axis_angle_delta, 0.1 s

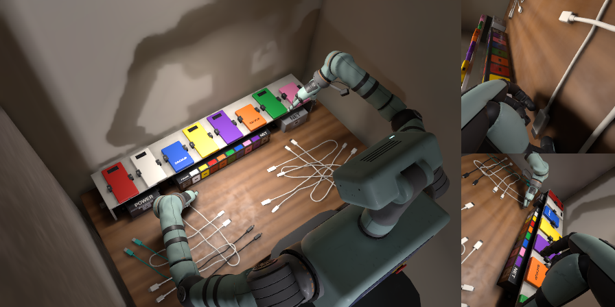R 497 -267 1046, 8 -2 -100, 25 97 0, 61, tips 13 -11 103, 13 89 104, 5 37 62. L 513 219 799, 30 7 -95, -21 98 0, 26, tips 13 -13 90, 13 -65 91, 5 -37 61. Base. Camera -61 446 2074, 44 -32 -84, -56 -83 2

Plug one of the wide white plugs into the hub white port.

right position: 0.0 0.0 0.0; gripper: 6.0; thumb: 0.0 0.0 0.0; index: 0.1 0.0 0.0; middle: 0.0 0.0 0.0
left position: -0.1 0.5 0.1; rotation: 1.00 0.02 -0.02 0.1; gripper: 0.8; thumb: 0.2 -1.3 -0.2; index: 0.2 1.2 -0.3; middle: 0.0 0.0 -0.3
base: 0.0 0.0 0.0
